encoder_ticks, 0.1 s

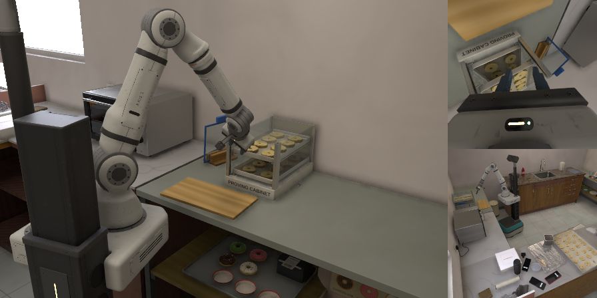R joints 42 18 127 79 40 -87, 513 -214 202, 68 24 -70, 17 87 47, 43. Torso joints 509. Base. Camera -822 -640 719, 88 32 -35, 34 -94 2
2520,2253,3489,2948,2502,1056,43,509,0,0,2048

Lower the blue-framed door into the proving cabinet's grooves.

2486,2195,3465,2787,2422,1222,40,509,0,0,2048
